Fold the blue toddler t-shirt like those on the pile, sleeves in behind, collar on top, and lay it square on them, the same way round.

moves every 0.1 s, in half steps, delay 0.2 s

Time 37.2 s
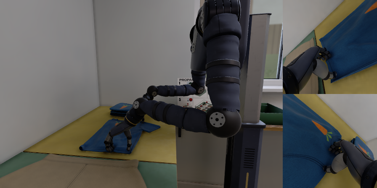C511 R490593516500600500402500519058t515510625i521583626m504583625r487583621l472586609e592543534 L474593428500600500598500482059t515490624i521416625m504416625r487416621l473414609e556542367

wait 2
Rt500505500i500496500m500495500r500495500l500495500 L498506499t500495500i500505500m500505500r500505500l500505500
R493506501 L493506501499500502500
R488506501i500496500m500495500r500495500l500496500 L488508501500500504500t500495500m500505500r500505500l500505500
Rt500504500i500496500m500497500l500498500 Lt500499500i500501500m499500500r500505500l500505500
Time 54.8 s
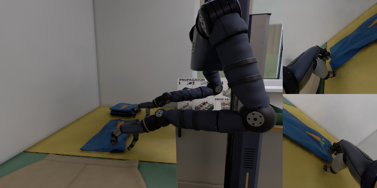C511 R494587516460591507410459517049t515514625i521578626m504579625r488579621l473581610e614541520 L477587427460591508590541483049t515486624i521422625m504422625r487421622l472420609e582541370

R497458497498500486500 L500458504498500486500
R495456498498500486500 L496456505498500486500
R492456498497500488500 L492456503497500488500e456502486
R488456501497500488500 L489456504497500488500
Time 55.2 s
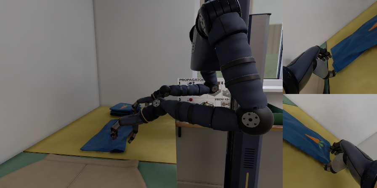C511 R494578516469595506407468517048t515515624i521578626m504579625r488579621l473581610e610541528 L477578427469595506593532483048t515485624i521422625m504422625r487421622l472419609e575541365

R484458501497500488500 L486458507497500488500
R482458501497500488500 L483458508497500488500
R481458502497500488500 L483458508500500487500
R481460502499498488500 L481460507500500487500
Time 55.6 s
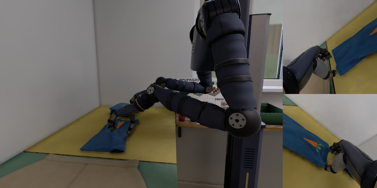C511 R491569516478597504404477518048t515515624i521578626m504579625r488579621l473581610e601542533 L475569428477597504596523482048t515485624i521422625m504422625r487421622l472419609e565542365

R479460502499500488500 L481460507497500488500
R479462502498500486500 L479462508497500488500
R475462502498500486500 L476464509497500488500
R472464503497500488500 L474464508497500488500
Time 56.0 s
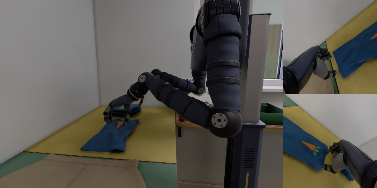C511 R487561516487599502403487518048t515515624i521578626m504579625r488579621l473581610e589543535 L471561430487599502597513482048t515485624i521422625m504422625r487421622l472419609e554543369

R472466503497500488500 L473466507497500488500
R474470504499500488500 L474470508499500488500
R477474503498500490500 L479474508498500490500
R482482501499500493500 L484482506499500493500
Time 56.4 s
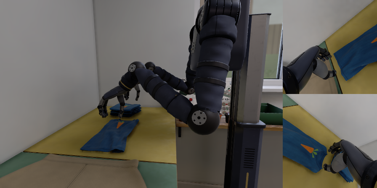C511 R482553517496600501402496518048t515515624i521578626m504579625r488579621l473581610e575542535 L466554432496600501598504482048t515485624i521422625m504422625r487421622l472419609e542543375

R488488501 L488486503500502496500
R495494502499500497500
hold
R500498500500500500500
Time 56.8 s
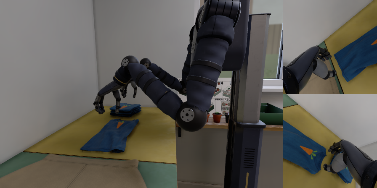C511 R479551517500600500402500518048t515515624i521578626m504579625r488579621l473581610e570542535 L463551432500600500598500481048t515485624i521422625m504422625r487421622l472419609e537542378

hold
B501500499
B506500491
B516500475
L497500503 B526499457
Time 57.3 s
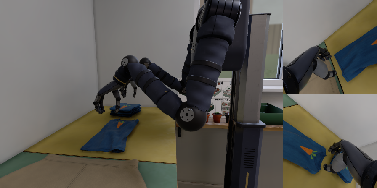C511 R479550517500600500402500519048t515515624i521578626m504579625r488579621l473581610e569542536 L463551433500600500598500481048t515485624i521422625m504422625r487421622l472419609e535542378

R495506506 L492504507 B534498444
B539498437
B541498436
L502498501 B539498439
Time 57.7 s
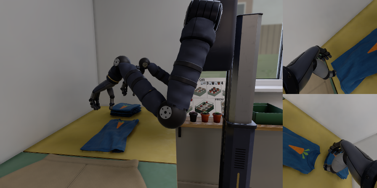C511 R478551535500600500405500532048t515515624i521578626m504579625r488579621l473581610e570542542 L450551453500600500595500468048t515485624i521422625m504422625r487421622l472419609e512542391

B533498447
B524499462
B514499480
R502496495 L505496494
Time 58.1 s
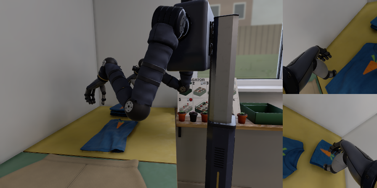C511 R479551556500600500411500546048t515515624i521578626m504579625r488579621l473581610e571542547 L439551480500600500588500453048t515485624i521422625m504422625r487421622l472419609e493542406

R502496492 L504496491
hold
hold
hold
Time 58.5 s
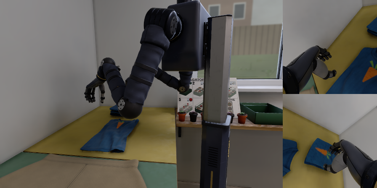C511 R480550560500600500413500549048t515515624i521578626m504579625r488579621l473581610e571542548 L437550485500600500587500450048t515485624i521422625m504422625r487421622l472419609e488542410

R493502497500496500500t500496500i500504500m500504500r500504500l500504500 L503500499500502500500t500504500i500496500m500496500r500496500l501496500
R488500488500494500500t500487500i500512500m500512500r500512500l500509499 L509500495500506500500t500512500i500487500m500487500r500487500l501490500
R481498480500490500500t500486500i500513500m500513500r500513500l500510499 L515500491500508500500t500513500i500487500m500487500r500487500l501490499
R475500478500486500500t500490500 L518500490500510500500l500494499
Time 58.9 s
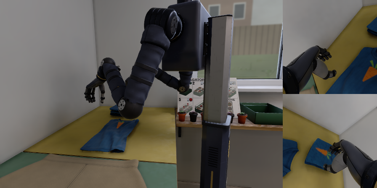C511 R479551559500600500412500548052t515514624i521581626m504581625r488581622l473583610e570542548 L438551485500600500586500449052t515487624i521420625m504420625r487419622l473417609e489542409

R470504475500484500500r500504500 L520502489500512500500l500496499
R464504473500482500500l500503499 L523504488500514500500
R459502466500478500500 L526504487500516500500m500499500
R457504460500476500500 L529506485500518500500
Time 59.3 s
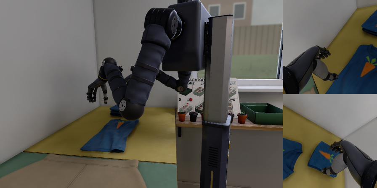C511 R473551554500600500408500538076t515501624i521592626m504592625r488593622l473592608e565541548 L442551483500600500582500442075t515498624i521408625m504408625r487408622l473408608e491542404

R458504457499474502500 L530506483500520500500
R460506453499470502500 L532508482501522498500
R467506452500468500500 L533510485501524498500
R475506453500468500500 L533512485500524500500
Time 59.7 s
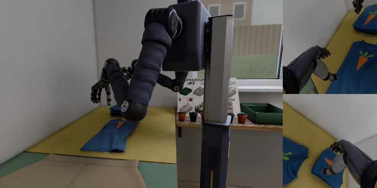C511 R464552545500600500402500520076t515501624i521592626m504592625r488593622l472594607e558540547 L448552480500600500573500431076t515499624i521408625m504408625r487408622l473408608e493541396

R479506455499468502500 L531512486500522500500
R481508456499468502500 L528512487500522500500
R482508457499466502500 L528512487500522500500
R483510459500466500500 L527514488498522499500
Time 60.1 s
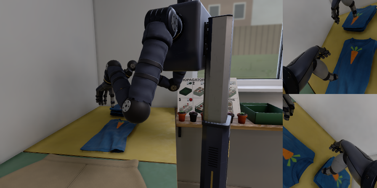C511 R458554535500600500400500496076t515501624i521592626m504592625r488593622l472594607e553538548 L455555477500600500560500420076t515499624i521408625m504408625r487408622l473408608e495538387

R483510461500466500500 L525514489498522499500
R483510461498466499500 L525514489501522498500
R485510460497466501500e478484514 L523514488501524498500
R485512460499466502500e477480522 L522516490500524500500
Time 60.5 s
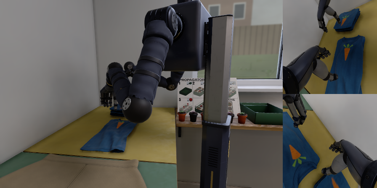C511 R454556526500600500405500470076t515501624i521592626m504592625r488593622l472594607e548536548 L461558474500600499545500411076t515499624i521408625m504408625r487408622l473408608e496535380

R484514462500466500500e473480516 L521518492500522500500
R484514462500466500500e470480513 L521518497500522500500
R483514459500466500500e467476514 L522518499500522500500
R484516458500466500500e466480502 L523522502501522498500
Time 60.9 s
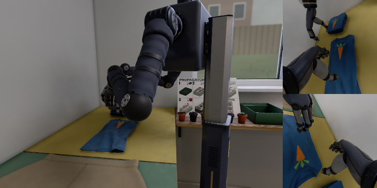C511 R451559518500600500415500447076t515501624i521592626m504592625r488593622l472594607e542532552 L465561472500600500529500404076t515499624i521408625m504408625r487408622l473408608e495532375

R484516453497468501500e466486487 L524524505501522498500
R483520450497468501500e463490479 L523524506500522500500
R484522444500466500500 L523526506500522500500
R487524441500466500500 L523528508500524500500
